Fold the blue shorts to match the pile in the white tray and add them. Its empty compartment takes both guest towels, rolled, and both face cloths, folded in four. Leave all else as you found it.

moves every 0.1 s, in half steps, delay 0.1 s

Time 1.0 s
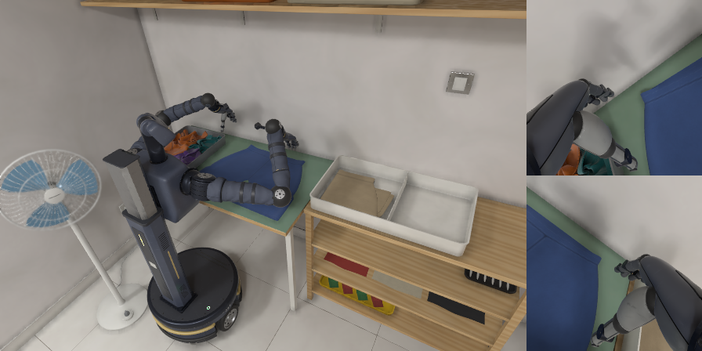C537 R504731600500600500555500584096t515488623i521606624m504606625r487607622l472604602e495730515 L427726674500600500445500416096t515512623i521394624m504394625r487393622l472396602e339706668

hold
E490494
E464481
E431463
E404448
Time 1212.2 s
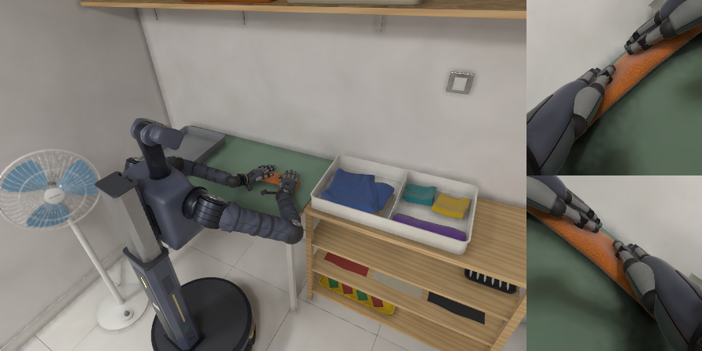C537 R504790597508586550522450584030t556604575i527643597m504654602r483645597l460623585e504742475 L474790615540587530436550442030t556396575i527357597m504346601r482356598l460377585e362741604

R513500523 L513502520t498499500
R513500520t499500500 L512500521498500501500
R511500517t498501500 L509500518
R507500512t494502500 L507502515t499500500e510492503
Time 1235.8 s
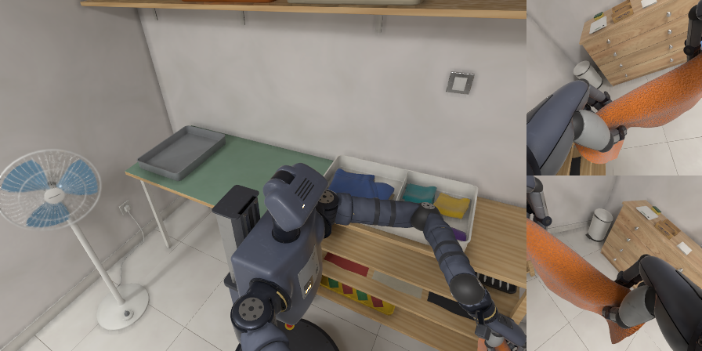C537 R625738314508598520600493493014t513526625i522555627m504554627r487549622l473549609e521696289 L632737352501598479404507528011t517468624i521441625m504442625r488446622l473445609e612705452

L502500504 B511500548
R501498502 B513501554
Lt499494499 B515501561
L501500504 B516501565
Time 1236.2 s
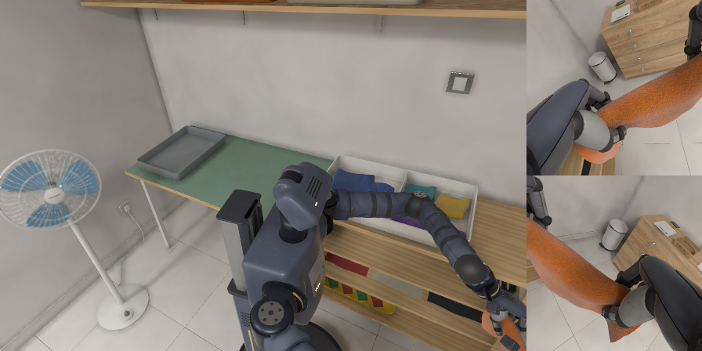C537 R644738334505598521599493508014t514526626i522555627m504554627r487549622l473549609e546696294 L645737373504598479401507514011t516468624i521441625m504442625r488446622l473445609e610706469

R501500502500498500500 B517501570
Li500505499r500501500 B518501574
B519501578
Lt500494498 B520502581
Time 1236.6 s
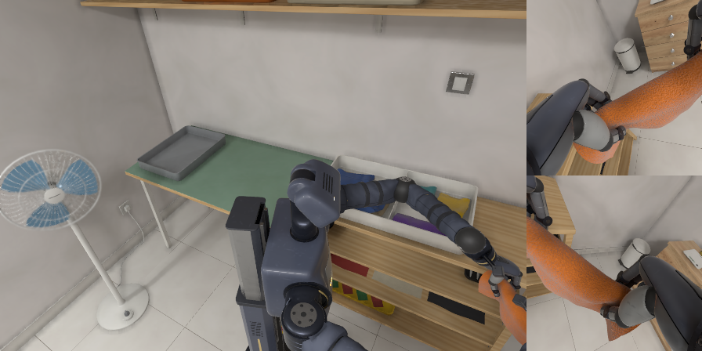C537 R663738361501598522596493527014t516526626i522555627m504554627r487548622l473549609e571696302 L657737401507598480400507495011t516467624i521441625m504441625r488446622l473445609e606706486

R500500502 Lt500493498m500502499l500501500 B520502583
B520502582
B520502582
B520502582
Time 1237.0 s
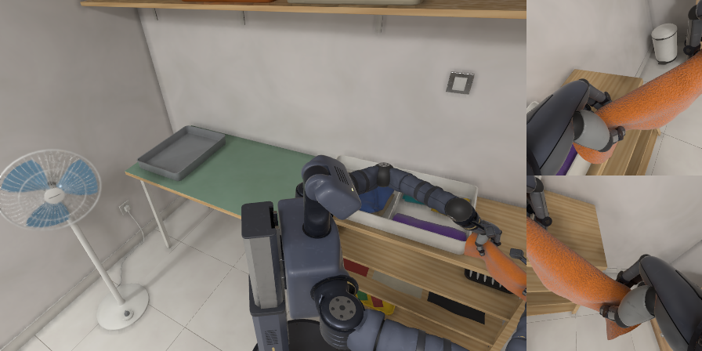C537 R681738409495598521585493553013t517526626i522555627m504553626r487548622l473549609e613696330 L665737445513598483406506468011t515468624i522442625m504442625r488446622l473445609e589706515

B520502581
B520502578
B519501575
B518501572
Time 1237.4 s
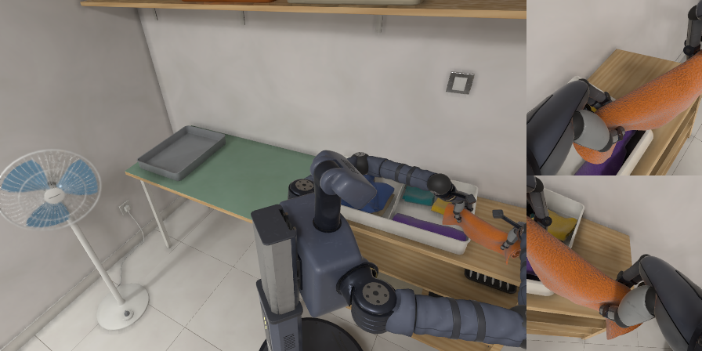C537 R686738453490598519569493572013t518527626i521555627m504553626r487548622l473549609e638696359 L661737484516598486416506446011t514467624i522442625m504442625r488446622l473446609e571706534

B516501569
B515501564
R498498499 B514501557
R499498497 B513501550
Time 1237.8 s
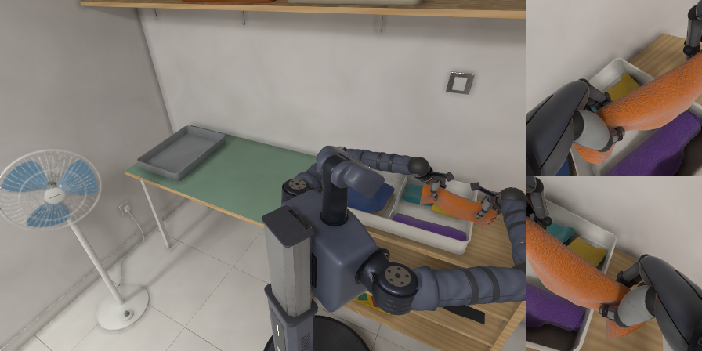C537 R682738485487598517555493583013t518527626i521555627m504553626r487548622l473549609e650696380 L652737511519598489427506432011t514467624i522442625m504441625r488446622l473446609e558706543

L499498497 B511501543
L500498497 B509501537
R500498497 L500498497 B507501529
B505501521
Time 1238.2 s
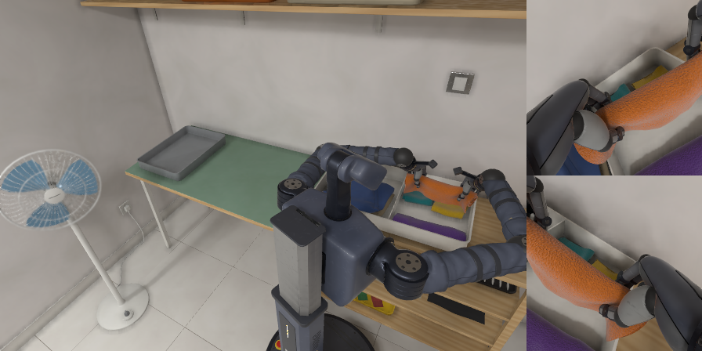C537 R675738510484598515543493590013t519527626i521555627m504553626r487548622l473549609e659696403 L642737532520598492438506422011t513467624i522442625m504441625r488446622l473446609e543706550

R501500496 B503501513
R502500494 L503498497
hold
L500498497
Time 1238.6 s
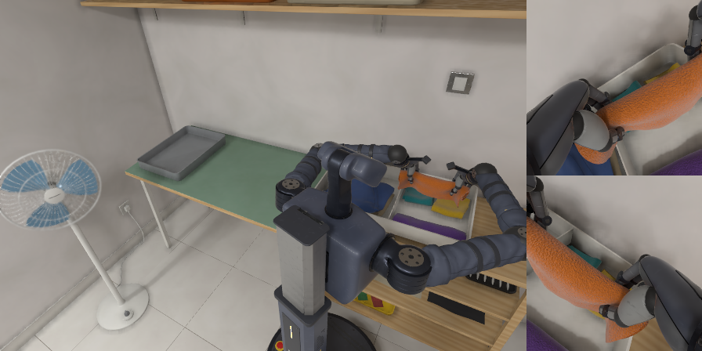C537 R673738515484598514540493592013t519527626i521555627m504553626r487548622l473549609e660696407 L639737536520598493441506420011t513467624i522442625m504441625r488446622l473445609e541706550

hold
hold
hold
hold
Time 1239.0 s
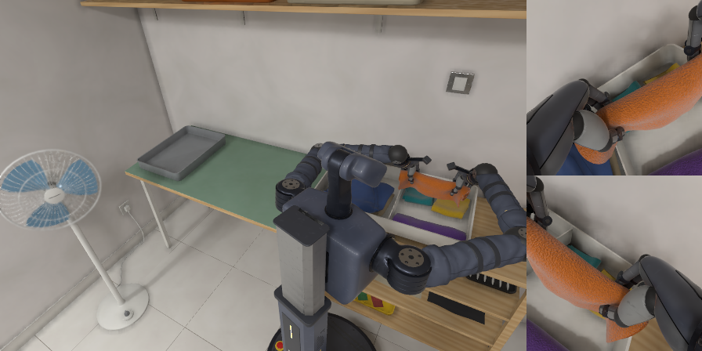C537 R673738515484598514540493592013t519527626i521555627m504553626r487548622l473549609e660696406 L640737536520598493441507420011t513467624i522442625m504441625r488446622l473445609e541706550

B500500500
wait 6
R501502501 L501502501
R504504501 L504504501
R507506501 L507508501
R507506501 L508508500501500501500
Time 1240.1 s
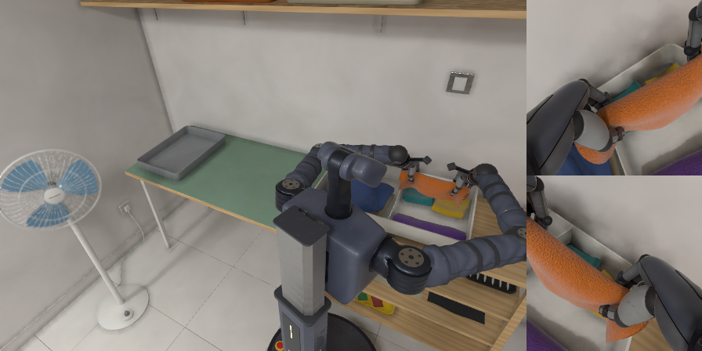C537 R674739515484598514540493592013t519527626i521555627m504553626r487548622l473549609e660696407 L640738536520598493441507420011t513467624i522442625m504441625r488446622l473445609e541706550

R506508503500500497500 L507508501
R506508503 L506508503
R504508501 L506508503
R504506501 L507508501
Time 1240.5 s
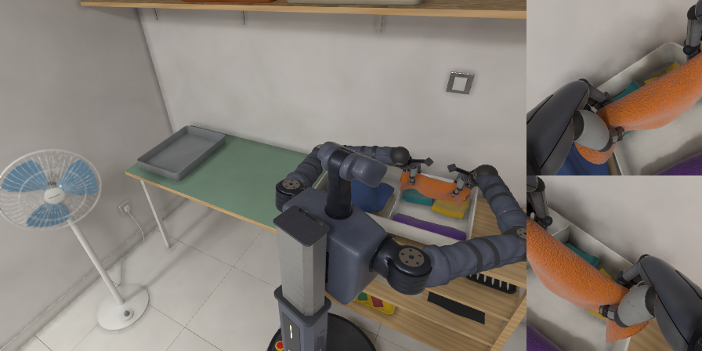C537 R676740516485598514540493591013t519527626i521555627m504553626r487548622l473549609e660697407 L642740536520598494440507420011t513467624i522442625m504441625r488446622l473445609e543706549

R506506503 L507508498
R506508503 L506508500501500501500
R506508503499500499500 L507508501
R506508503 L507508501
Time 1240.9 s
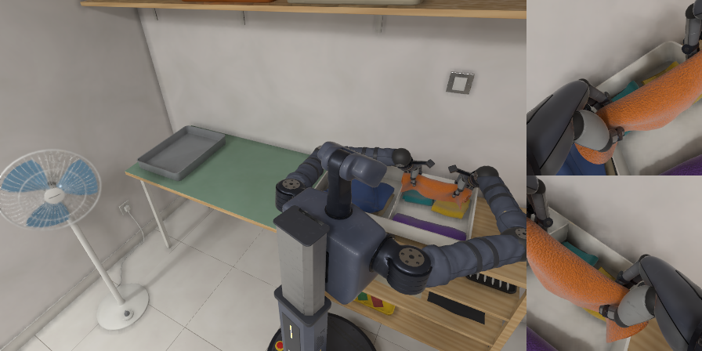C537 R677742516485598514540493591013t519527626i521555627m504553626r487548622l473549609e660698408 L644742536519598494440507420011t513467624i522442625m504441625r488446622l473445609e544707548

R504508501 L507508501
R504508501 L506508503
R504508501 L504510501
R504508501500500497500 L504510501501500501500
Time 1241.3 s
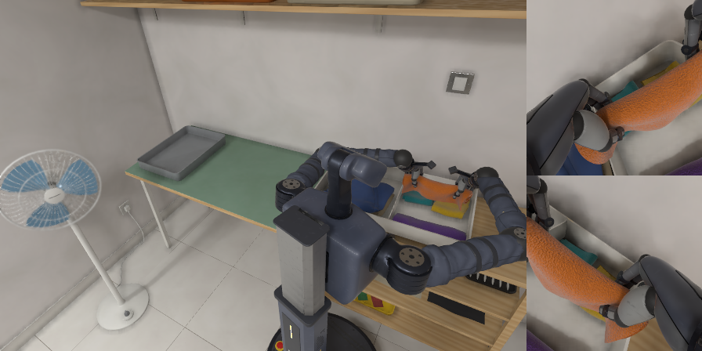C537 R678744517486598514540493591013t519527626i521555627m504553626r487548622l473549609e660699409 L645744537519598494440507420011t513467624i522442625m504441625r488446622l473445609e545708548

R504508501 L506510500
R504508501 L506508500
R504510501 L504510501
R503510503 L504510501
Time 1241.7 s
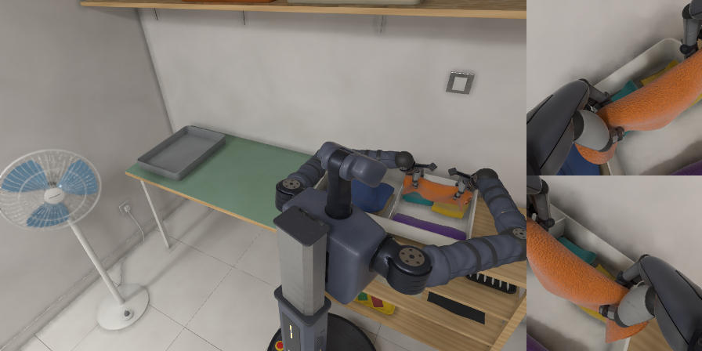C537 R679746517487598513540493591013t519527626i521555627m504553626r487548622l473549609e660700410 L646746537518598495440507420011t513467624i522442625m504441625r488446622l473445609e546709547

R501510501 L503510500501500501500
R501510501499500499500 L503510500
R501510501 L503510500
R501510501 L501510501
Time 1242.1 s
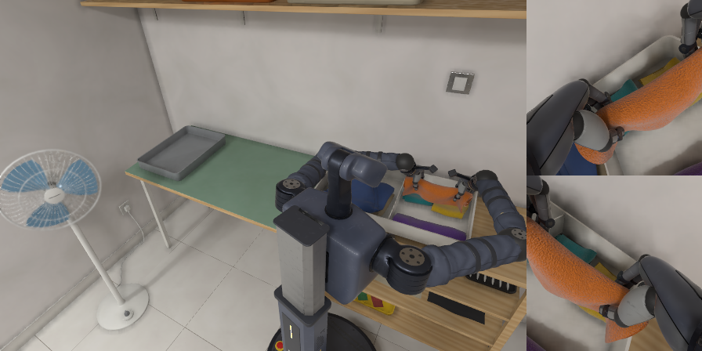C537 R680748517487598513540493591013t519527626i521555627m504553626r487548622l473549609e660701410 L647748537518598495440507420011t513467624i522442625m504441625r488446622l473445609e547710546

R500510500501500499500 L501510501
R500508500 L501510501
R500510500 L501510499501500501500
R501510501 L501512499
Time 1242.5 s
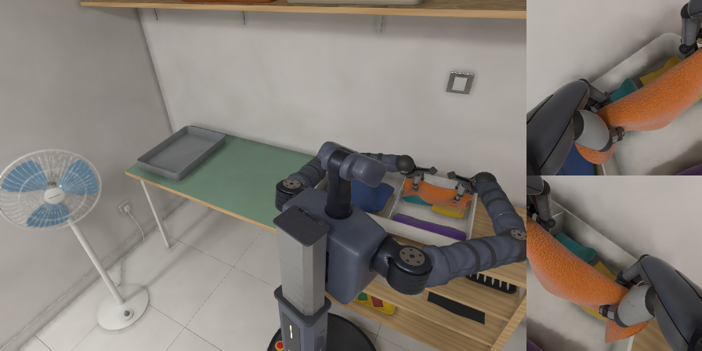C537 R680751517488598513540493591013t519527626i521555627m504553626r487548622l473549609e660702410 L647751537517598496440507420011t513467624i522442625m504441625r488446622l473445609e547712546

R500512503 L503512500
R499510501499500499500 L501512501
R500510500 L500510500
R500510500 L500510500
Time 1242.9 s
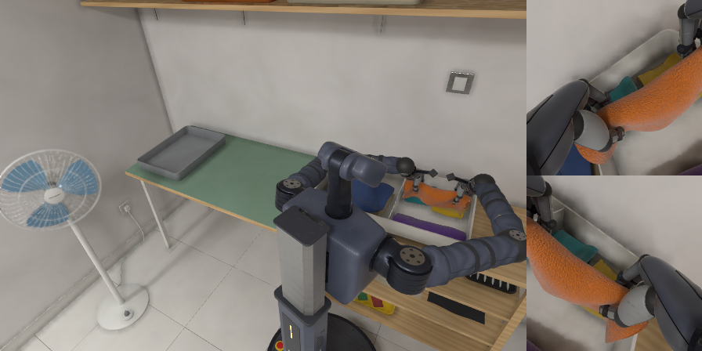C537 R680753518488598513540493591013t519527626i521555627m504553626r487548622l473549609e659703411 L648753537517598496440507420011t513467624i522442625m504441625r488446622l473445609e547713546

R500510500 L500510500
R500510500 L500510500
R500512500 L500510500e500500500
R500512500 L500512500e500500500
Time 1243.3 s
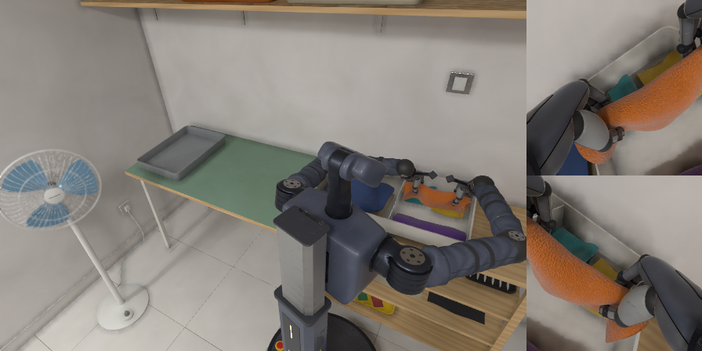C537 R680756518488598513540493591013t519527626i521555627m504553626r487548622l473549609e659705411 L648756537517598496440507420011t513467624i522442625m504441625r488446622l473445609e547714545

R500510500 L501510501e500500500
R500510500 L501510501
R500512500 L500510500
R500512500e500496503 L500512500
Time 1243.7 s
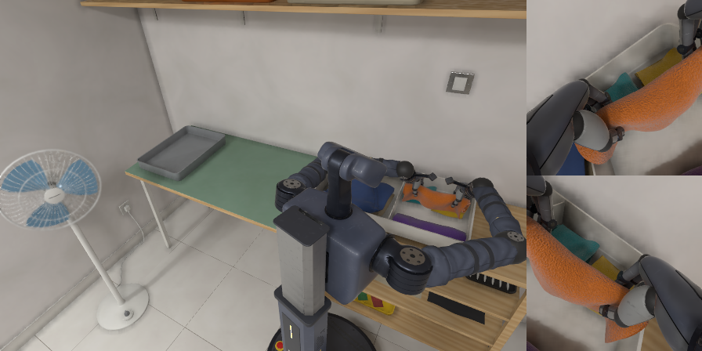C537 R680758518488599513540493591013t519527626i521555627m504553626r487548622l473549609e659706412 L648758538517598496440507420011t513467624i522442625m504441625r488446622l473445609e547714545

R500510500e500496503 L500512500
R500508500 L500512500
R500512500 L500510500501500501500
R500512500 L501510499
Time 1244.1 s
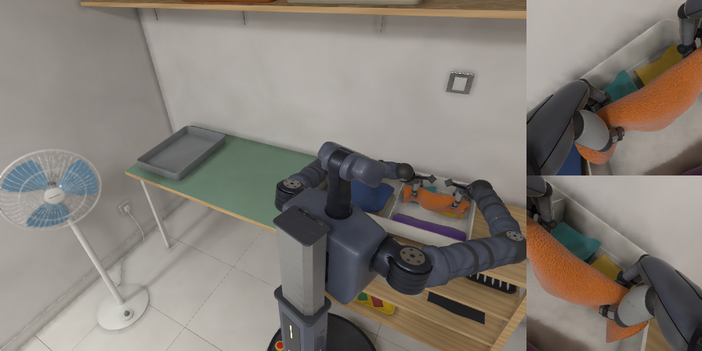C537 R680760518488598513540493591013t519527626i521555627m504553626r487548622l473549609e659706412 L648761538517598496440507420011t513467624i522442625m504441625r488446622l473445609e547715545

R499510501 L501510499
R499510501500500497500 L500510500
R500510500 L499510501
R500512500 L499510501
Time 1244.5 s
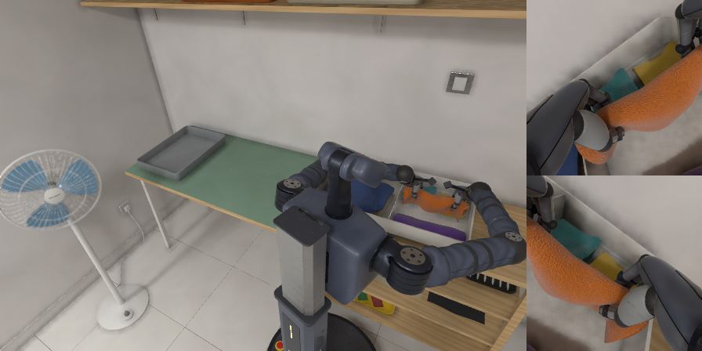C537 R681763518489599513541493591013t519527626i521555627m504553626r487548622l473549609e659707412 L648763537516599496440507420011t513467624i522442625m504441625r488446622l473445609e548716544

R500512500 L500512500
R500512500 L500512500
R499510501 L499510499
R497510500 L500510500
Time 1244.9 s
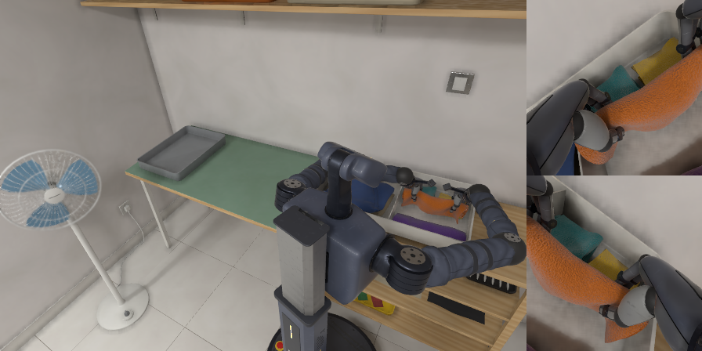C537 R681766518489599512541493591013t519527626i521555627m504553626r487548622l473549609e659708413 L648766538516599496440507420011t513467624i522442625m504441625r488446622l473445609e548718544

R499506499 L500508500
hold
R500500500
hold
hold
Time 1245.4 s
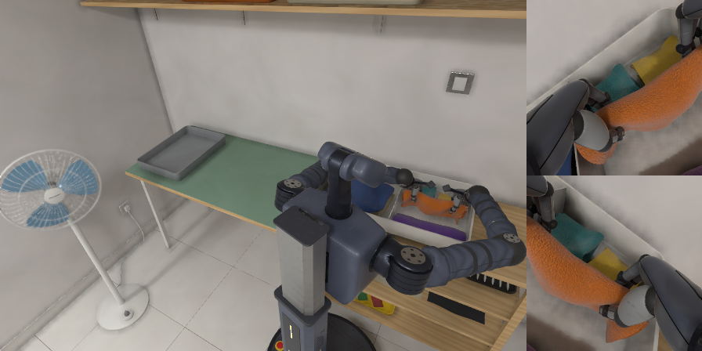C537 R681767518489599513541493591013t519527626i521555627m504553626r487548622l473549609e658709413 L648767538516599496440507420011t513467624i522442625m504441625r488446622l473445609e548719544

hold
hold
R499498499
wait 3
R500502500 L499502499
R499506499 L498506496
R498510496 L498510496
R497510494 L498510496
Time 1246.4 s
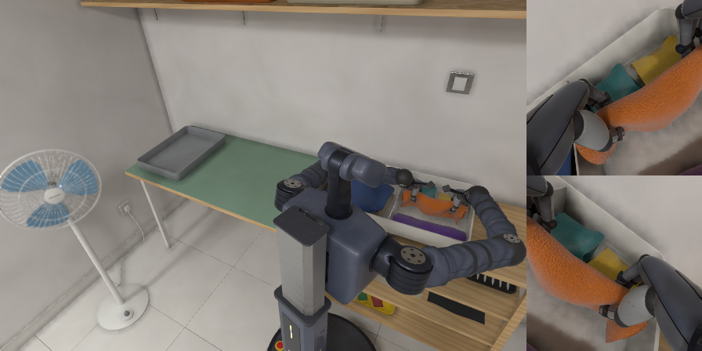C537 R680767518489599513541493591013t519527626i521555627m504553626r487548622l473549609e658709413 L648768537516599497440507420011t513467624i522442625m504441625r488446622l473445609e548719544

R497510494 L497510494
R497510494 L495510493
R497510494 L494510495
R497508494 L496508496
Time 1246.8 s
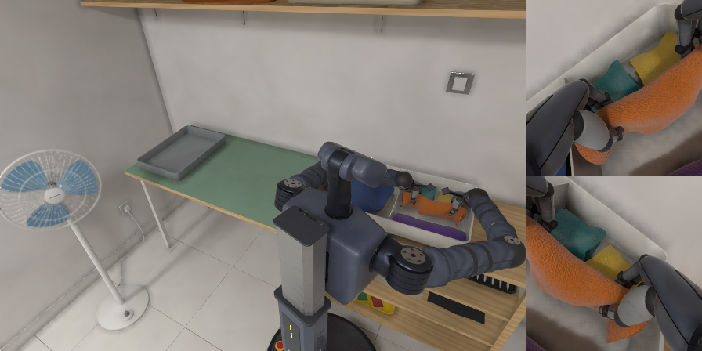C537 R680770517489599513540493591013t519527626i521555627m504553626r487548622l473549609e658710412 L648770536516599496440507420011t513467624i522442625m504441625r488446622l473445609e547720544

R498508493 L497508494
R497508492 L495508493
R495508493499500501500 L494508492500500503500
R495506493 L494506495
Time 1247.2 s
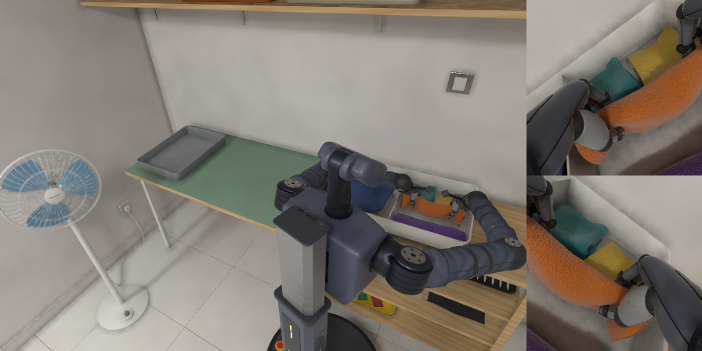C537 R679772516489599513541493591013t519527626i521555627m504553626r487548622l473549609e659711410 L647772535516599497440507420011t513467624i522442625m504441625r488446622l473445609e547722543

R495506493 L495506493500500500500
R495508490 L494508492
R495506490 L494506492
R495506490 L494504492
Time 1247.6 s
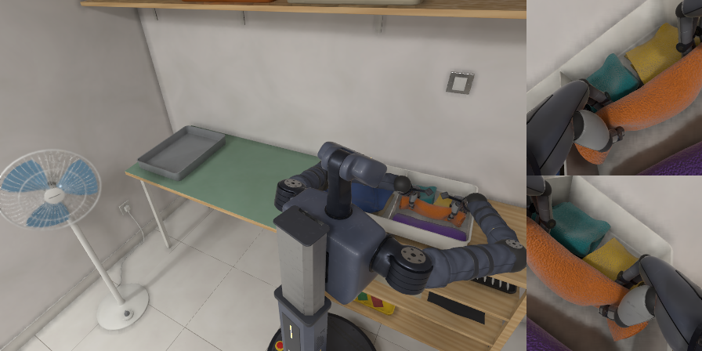C537 R678773514489599512541494591013t519527626i521555627m504553626r487548622l473549609e659712409 L646773533516599497440507421011t513467624i522442625m504441625r488446622l473445609e547722543

R495506490 L494504492
R495506490 L494506492
R495504490 L494506492e499496501
R495504490 L494504492499500501500
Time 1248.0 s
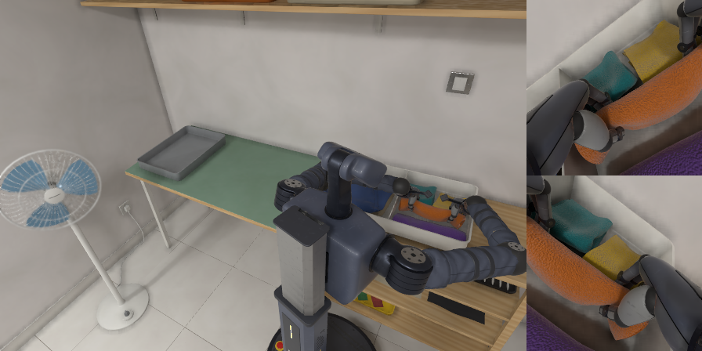C537 R677774512489599512541493591013t519527626i521555627m504553626r487548622l473549609e659712407 L644774532516599497440507421011t513467624i522442625m504441625r488446622l473445609e546723543

R494504489 L494504492
R494506489497500500500 L492504490
R495504490 L492504490
R494504492 L495504490
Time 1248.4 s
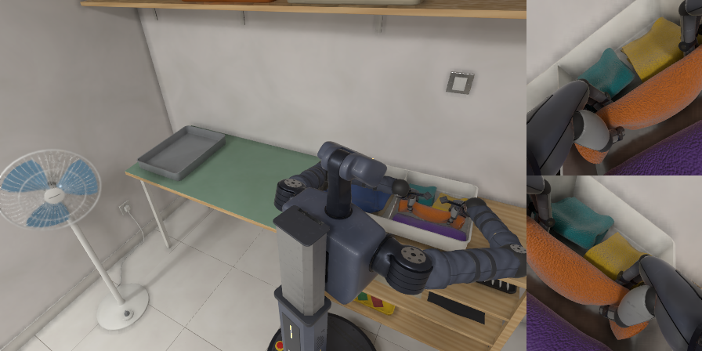C537 R676775510489599511541494591013t518527626i521555627m504553626r487548622l473549609e660712404 L643775530515599496440506421011t514468624i522442625m504441625r487446622l473445609e546723544

R495504490 L495504490499498501500
R495506490 L494504489
R494504489 L494504489
R495504490 L495504493
